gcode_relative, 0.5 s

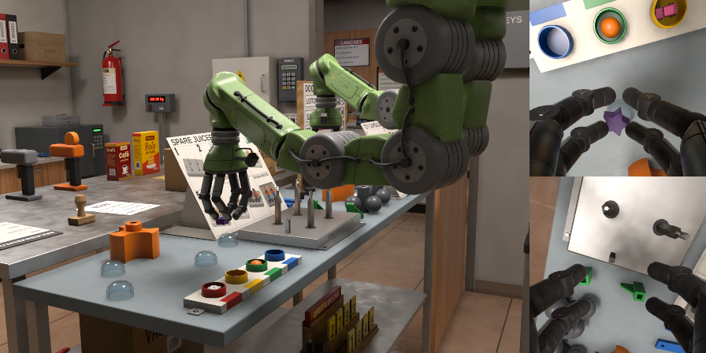R 500 -426 1046, 0 0 -100, 94 34 0, 53, tips 18 -35 147, 18 35 147, -18 35 146, -18 -35 146. L 521 74 986, 1 0 -100, 28 96 1, 5, tips 19 11 145, 18 -10 144, -18 -16 147, -18 16 147. Base. Camera -114 1048 1241, 48 -86 -15, -88 -48 -2

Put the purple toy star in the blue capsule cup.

T1 G91 G1 X0.0 Y0.0 Z0.0 A0.0 B0.0 C0.0 S54.1
T2 G91 G1 X-79.6 Y-51.9 Z-28.6 A-0.2 B-0.1 C-1.4 S0.0
T2 M100 (thumb) 0.0 -0.3 0.3
T2 M100 (index) 0.0 0.4 0.5
T2 M100 (middle) 0.0 0.6 -0.4
T2 M100 (ring) 0.0 -0.6 -0.3
